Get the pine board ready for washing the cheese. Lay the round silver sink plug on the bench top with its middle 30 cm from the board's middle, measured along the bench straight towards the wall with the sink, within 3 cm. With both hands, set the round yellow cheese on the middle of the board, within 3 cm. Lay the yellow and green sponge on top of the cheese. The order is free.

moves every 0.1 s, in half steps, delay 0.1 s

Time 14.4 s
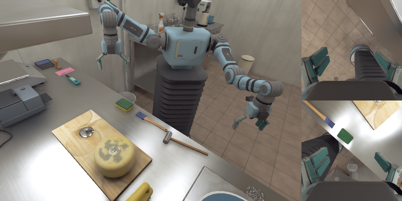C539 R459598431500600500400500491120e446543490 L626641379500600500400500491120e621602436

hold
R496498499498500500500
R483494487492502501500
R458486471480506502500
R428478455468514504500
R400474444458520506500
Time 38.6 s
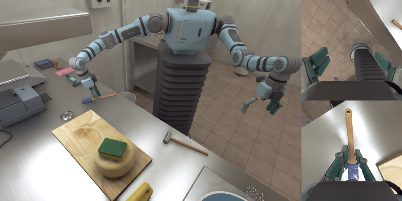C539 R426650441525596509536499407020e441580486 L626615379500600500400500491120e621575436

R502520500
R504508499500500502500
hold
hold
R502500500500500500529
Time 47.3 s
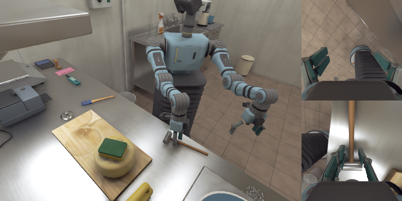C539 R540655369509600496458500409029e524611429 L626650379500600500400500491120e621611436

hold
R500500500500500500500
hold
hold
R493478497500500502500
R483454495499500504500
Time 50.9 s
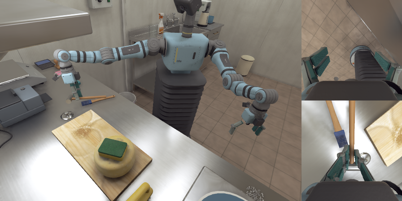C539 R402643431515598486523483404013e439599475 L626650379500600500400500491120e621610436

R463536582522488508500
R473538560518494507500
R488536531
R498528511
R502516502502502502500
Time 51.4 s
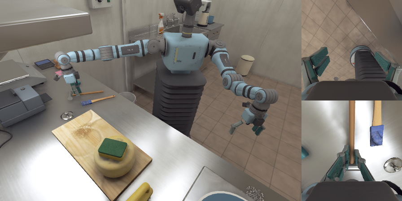C539 R393652449510599503534499406013e438598481 L626650379500600500400500491120e621611436

hold
hold
hold
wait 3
R502496502
hold
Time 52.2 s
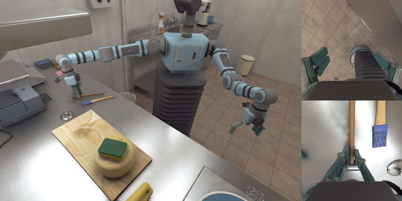C539 R393655449509599504534500406013e438599481 L626650379500600500400500491120e621611436

hold
hold
R500498502500498498529
hold
R502498500500500500500
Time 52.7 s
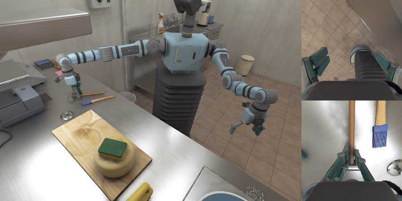C539 R393655450510599504534500406015e438599481 L626650379500600500400500491120e621611436

hold
hold
hold
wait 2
R500494500
R500482500
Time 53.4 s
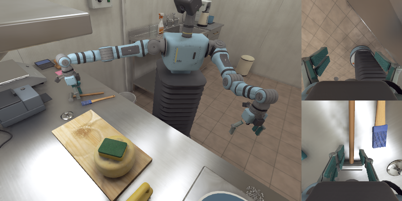C539 R394655449510599504534500406042e438599481 L626650379500600500400500491120e621611436

R500468502
R502458502
R502462502
R502480502
hold
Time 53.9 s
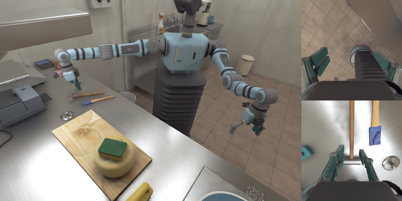C539 R394647450509599504534500406042e437596481 L626650379500600500400500491120e621611436

R500500500
hold
hold
hold
R503484485496504501460
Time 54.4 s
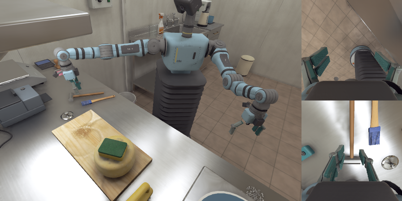C539 R394646450510599504534500406042e437595481 L626650379500600500400500491120e621611436

R505470464490508502460
R514472432482512503460
R520482401477518506500
R525490385473520507500
R530492378471520506500
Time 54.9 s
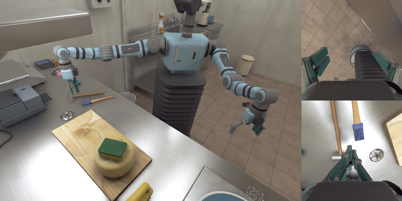C539 R396641439508600494528492404000e439597477 L626650379500600500400500491120e621611436

R534494378470520504500
R534498378470520504500
R535500375469520506500
R534502380469520506500
R534504380469520506500
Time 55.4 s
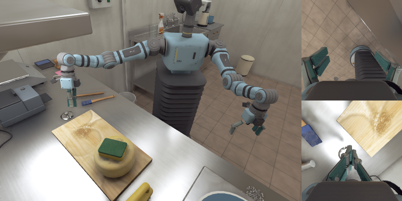C539 R404640408499595470511470405000e444604467 L626650379500600500400500491120e621611436

R532504380467522506500
R532506378465524507500
R531506376460526506500
R530504378459526508500
R530502380457526508500
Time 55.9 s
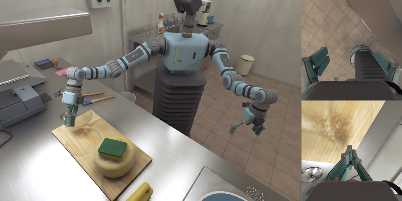C539 R413642373485581444493442419000e454611454 L626650379500600500400500491120e621611436

R536498379453526509500
R541496382449526510500
R547496395449520508500
R550498411452514507500
R535514447470506504500
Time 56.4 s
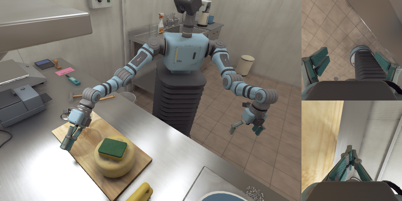C539 R422642345467556424483417446000e469616442 L626650379500600500400500491120e621611436

R518528478486502503500
R506524497
R500510502498500500500
hold
R500500500
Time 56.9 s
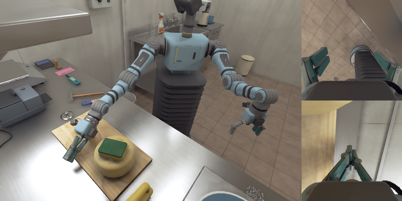C539 R428646336462540417483409463000e475617438 L626650379500600500400500491120e621611436

hold
hold
R500514500
R500528500
R502532502
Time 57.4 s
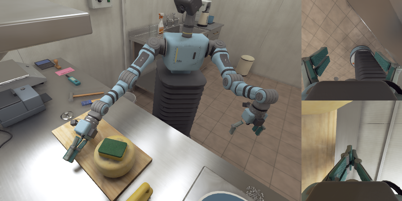C539 R428647336462540417483408463000e475615438 L626650379500600500400500491120e621611436

R503530506
R506520509502500500500
R509508517
R512500520504500499500
R514500520504502497500
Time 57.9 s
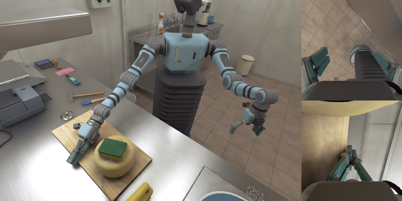C539 R429653337463541417483409463000e475620439 L626650379500600500400500491120e621611436

R516504521504502497500
R519508525506500497500
R520508531508500499500
R520508533507502497500
R523510536507502497500
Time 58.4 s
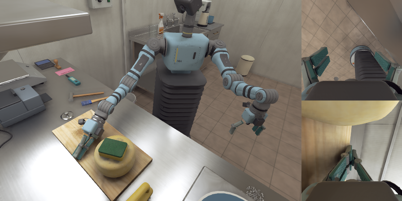C539 R433652343462544419481410460000e473630447 L626650379500600500400500491120e621611436

R526510542507504497500
R529510545506504497500
R533510545504504497500 L500500500
R538510542504504497500
R544510536
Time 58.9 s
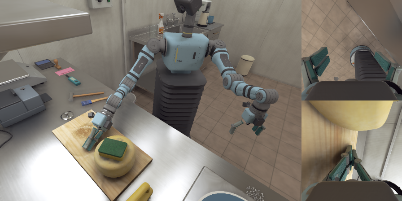C539 R440652354459547422478412459000e471638458 L626650379500600500400500491120e621611436

R550510529504502497500
R553510522
R556510516
R559510511
R559510511
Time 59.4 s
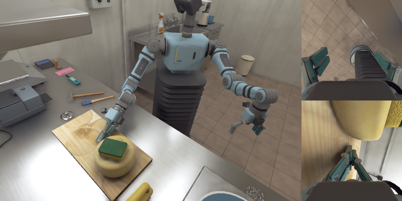C539 R453652362457547423477412459000e475645463 L626650380500600500400500491120e621611436

R559510511
R559510509
R559510509
R561510509
R561510509
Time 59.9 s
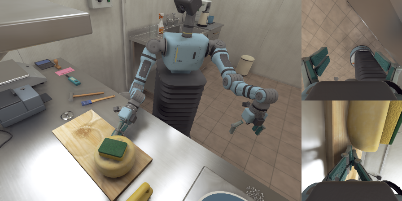C539 R468652366458547423477412459000e486651464 L626650380500600500400500491120e621611436

R561510509500496500500
R559510509498496500500
R555508510496498501500
R551508511494498503500
R544508508496498503500
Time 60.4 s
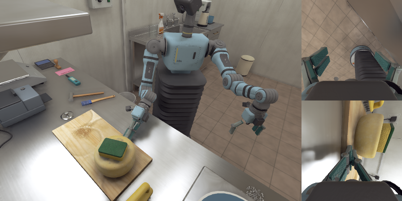C539 R483652369457544421479410461000e501656466 L626650380500600500400500491120e621611436

R533506504498498500500
R519502503
R504498499
R490482490
R482462481
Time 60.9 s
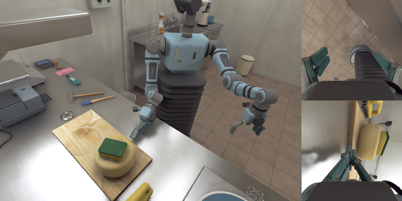C539 R490653370457541419481409464000e509658469 L626650379500600500400500491120e621611436

R487436484
R495420495
R500442500
R500476502
hold
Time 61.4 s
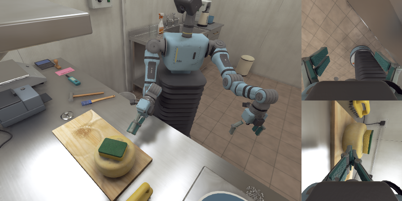C539 R487638367458541419481409464000e507653460 L626650379500600500400500491120e621611436

hold
hold
hold
R500500500
R500502498
hold
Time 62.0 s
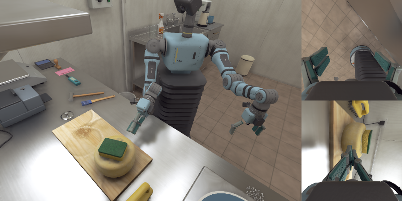C539 R487638368457541419481409464000e507653460 L626650379500600500400500491120e621611436

hold
hold
R496476503
R486450503500504498500
R453440499502510498500
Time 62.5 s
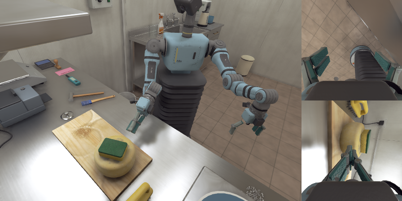C539 R487635367457541419481409464000e506653459 L626650379500600500400500491120e621611436

R419446491504516499500
R396460477503516504500
R387480464501514506500
R387498454501508508500
R391510450501504508500
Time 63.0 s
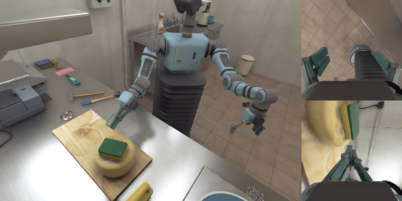C539 R463625361447542426478409464000e490642449 L626650379500600500400500491120e621611436

R397520448
R399530448498498502500
R402540447496496501500
R406550447495496497500
R427558449495494495500
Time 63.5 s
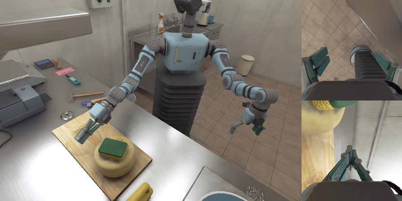C539 R435633347447541426480409464000e476631446 L626650379500600500400500491120e621611436

R448564451495492493500
R476556472
R496546491
R504528499500498500500
R504512501
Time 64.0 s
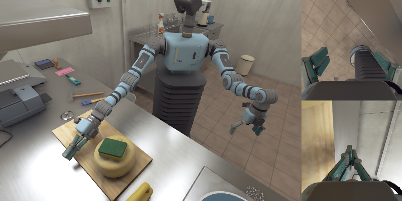C539 R426646338451540423478409466000e476620439 L626650379500600500400500491120e621611436

hold
hold
hold
R502504500
R502510502
R502512502
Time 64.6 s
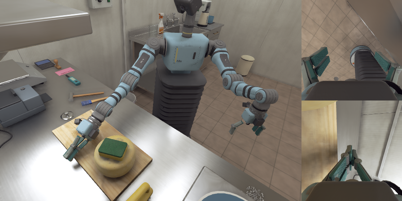C539 R426648339451541423478409466000e477620439 L626650379500600500400500491120e621611436

R500512502
R500510502
R502510502
R502510502
R502512502
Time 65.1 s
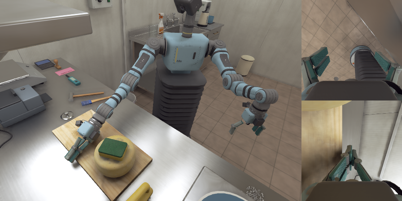C539 R426651339452541423478409466000e477621439 L626650379500600500400500491120e621611436

R500510502
R500506500
R500506500
R500506500
R500506502
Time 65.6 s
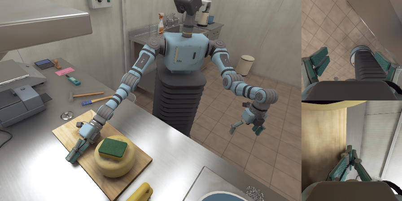C539 R427653339451541423478409466000e478620438 L626650379500600500400500491120e621611436

R500510502
R500500500500500500500
hold
hold
hold
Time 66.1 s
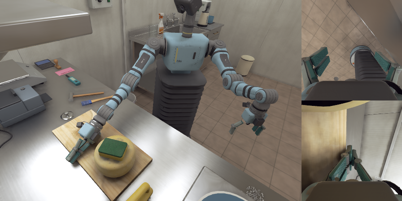C539 R427653339451540422478408466000e478620438 L626650379500600500400500491120e621611436

hold
hold
R501506508502502500500
R505510513504502499500
R510512519
R512512522506502497500
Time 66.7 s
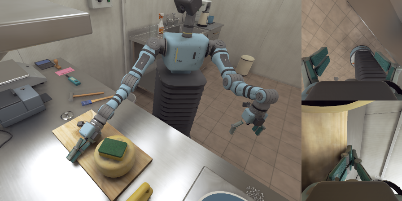C539 R427653340451541423478409465000e477623440 L626650379500600500400500491120e621611436

R515512524
R515512524506502499500
R517512527506502497500
R518512529507502497500
R515512526508502499500
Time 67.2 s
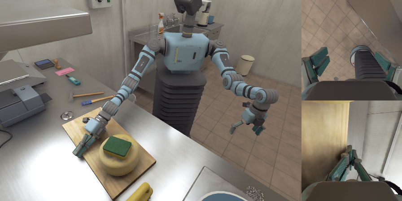C539 R432653347450544425475410464000e476632447 L626650379500600500400500491120e621611436

R510512520508502499500
R509512513
hold
R503512504
hold
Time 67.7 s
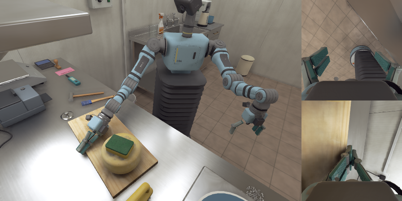C539 R433653350450546427474411462000e475634450 L626650380500600500400500491120e621611436

hold
R498502502502500500500
R497492496502498500500
R506490480504484499500
R518492464506472499500
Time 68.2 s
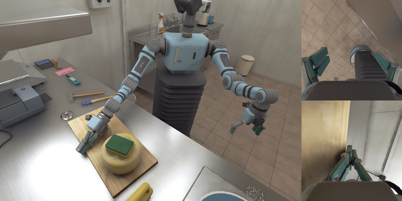C539 R433653350450547427473412462000e475634450 L626650379500600500400500491120e621611436

R527496458506464497500
R531498459504462497500
R529500462504464497500
R527504462504466497500
R518508478502478500500
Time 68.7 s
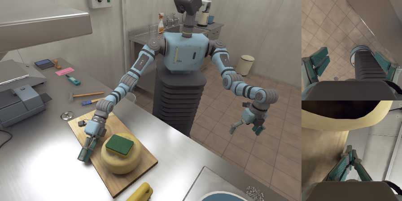C539 R440652339476551418486414451000e474626443 L626650379500600500400500491120e621611436

R509512494
R504512501
R505510503
R512510508
R521510516
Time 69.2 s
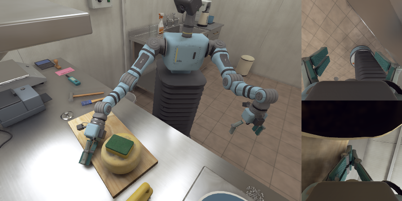C539 R441654337481551416489414450000e475622440 L626650379500600500400500491120e621611436

R531510523
R535510526
R540510529504500499500
R541510531
R542510529502500500500
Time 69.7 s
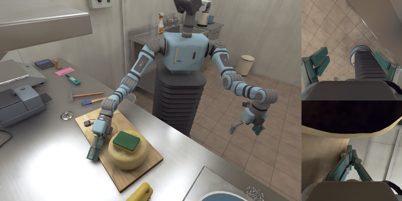C539 R448653343481551416489414450000e474631448 L626650379500600500400500491120e621611436

R542510529502502500500
R540510529
R538510527
R533510522502500500500
R526510518
